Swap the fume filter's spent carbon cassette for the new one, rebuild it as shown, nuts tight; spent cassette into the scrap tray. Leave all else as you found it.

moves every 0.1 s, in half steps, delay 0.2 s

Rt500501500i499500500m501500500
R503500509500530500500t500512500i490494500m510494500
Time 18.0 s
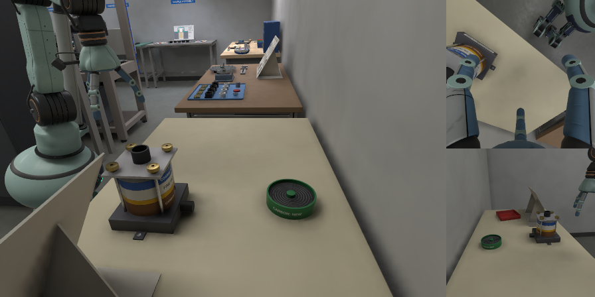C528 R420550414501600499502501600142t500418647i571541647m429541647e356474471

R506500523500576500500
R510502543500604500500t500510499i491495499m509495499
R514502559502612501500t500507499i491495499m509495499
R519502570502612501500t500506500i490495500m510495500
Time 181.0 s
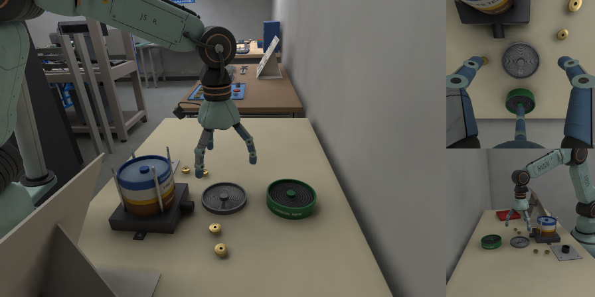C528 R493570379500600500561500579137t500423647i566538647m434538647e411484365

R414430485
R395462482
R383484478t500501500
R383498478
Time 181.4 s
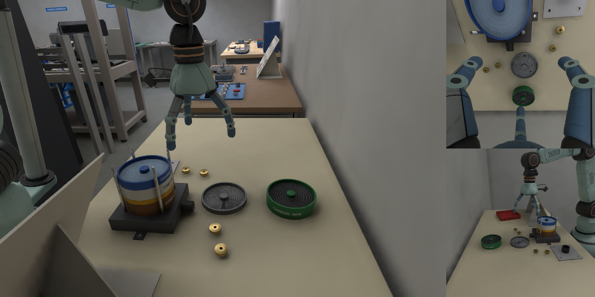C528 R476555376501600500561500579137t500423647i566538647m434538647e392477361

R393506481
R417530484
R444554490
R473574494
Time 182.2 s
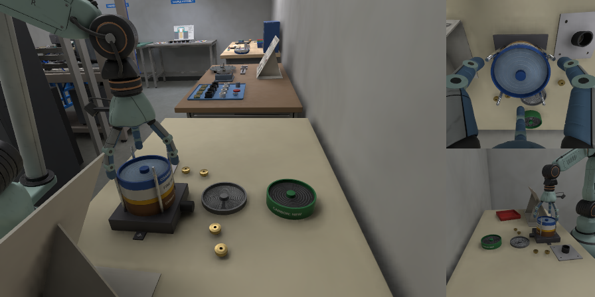C528 R450573372499600500561501579125t500431647i561535647m438536647e374474358

Rt500497501i497498501m503498501
R500502500t500506502i485491502m515491502
Rt500518502i473485500m527485500
Rt500521501i470484499m530483499
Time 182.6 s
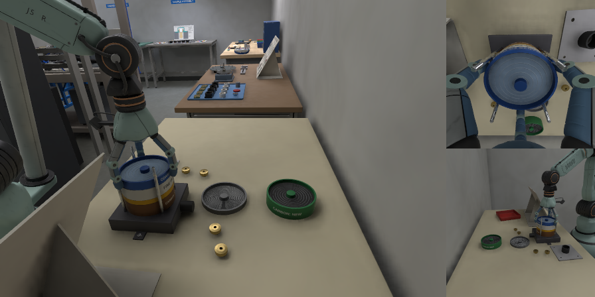C528 R450577372500600500561500579116t500433647i556532647m443532647e376474358

Rm530484499
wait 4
R500494500
R500478500
R500458500
R500440500
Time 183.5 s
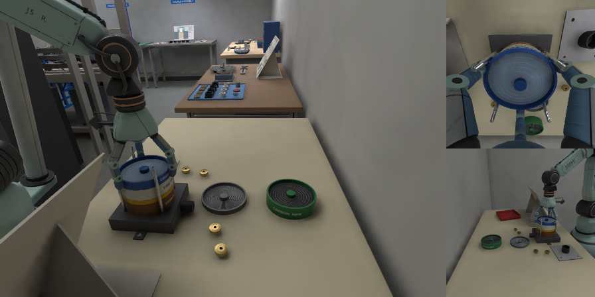C528 R450576372500600500561501579113t500435648i556531647m444532647e375474358

R503430499
R506430502
R521444504
R547468509
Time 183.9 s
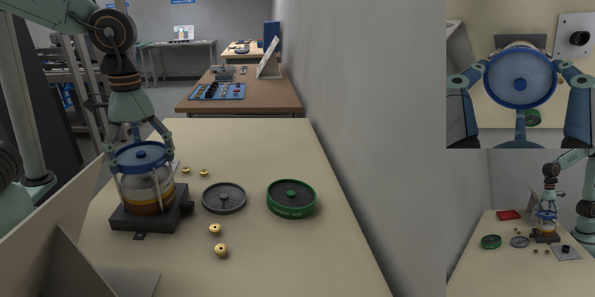C528 R451563372500600500561500579113t500435648i556531647m444532647e370473357

R575488513
R596496517
R614502519
R617510522
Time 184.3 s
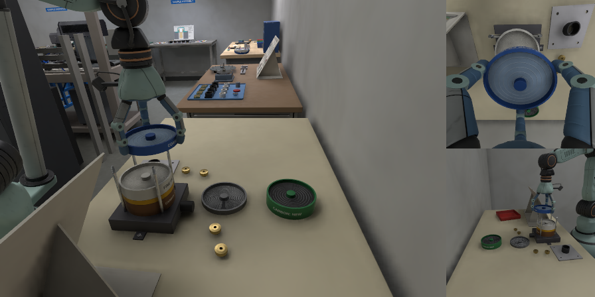C528 R462557374499600500561501579113t500435648i556531647m444532647e383475359

R611530520
R592560517
R569586512
R543600507
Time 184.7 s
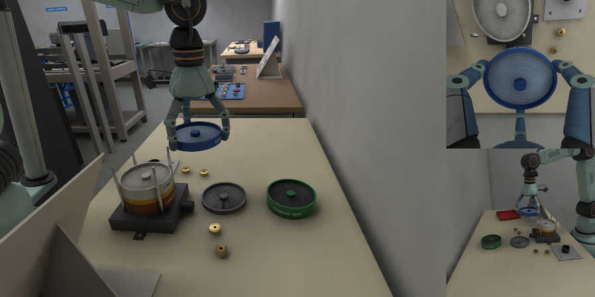C528 R487561378499600499561501579113t500435648i556531647m444532647e406482364

R524606504
R511610502
R504600501
R500580500
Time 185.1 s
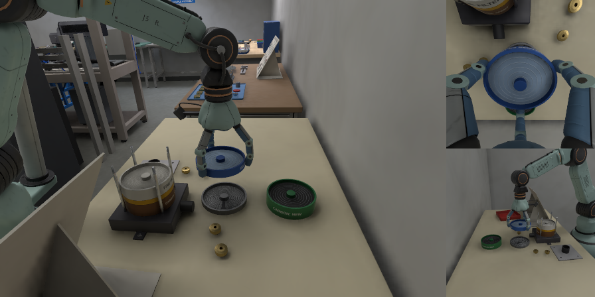C528 R495583379499600500561501579113t500435648i556531647m444532647e418489366

R497554501
R498524499
hold
hold
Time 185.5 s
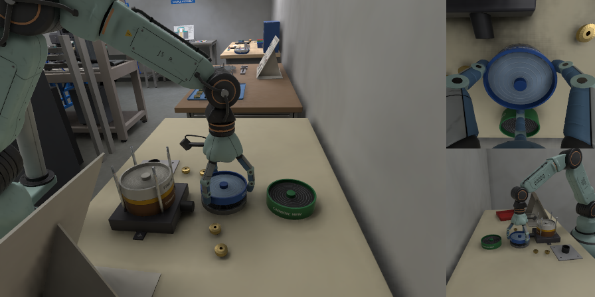C528 R496598380499600500561501579113t500435648i556531647m444532647e423492367

R499500502
R499504502
R500510500
R500514500
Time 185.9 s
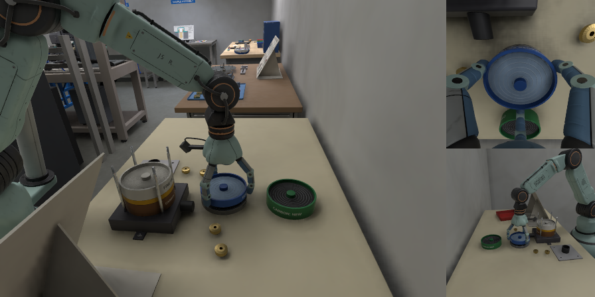C528 R495598380500600500561500579113t500435648i556531647m444532647e422492367

R500514500
R500510500
hold
hold
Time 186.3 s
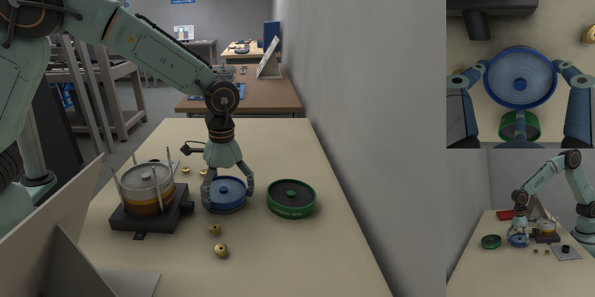C528 R496601380500600500561501579113t500435648i556531647m444532647e423492367

Rt500510501i485492501m515492501
Rt500499500i500500501m500500501
R500500500t500498500i502501500m498501500
R500494500t500496500i503502500m497502500
R500472500t500491500i507504500m493504500
R500446500t500497500i503502500m497502500
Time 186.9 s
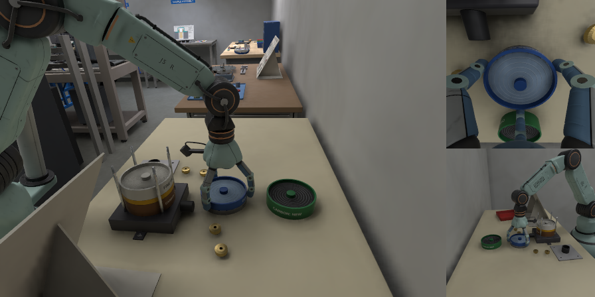C528 R496600380500600500561501579119t500432648i558533648m442533648e423492367

R500416500t500495499i505504499m495503499
R498398499
R492388497m497502499
R483388496
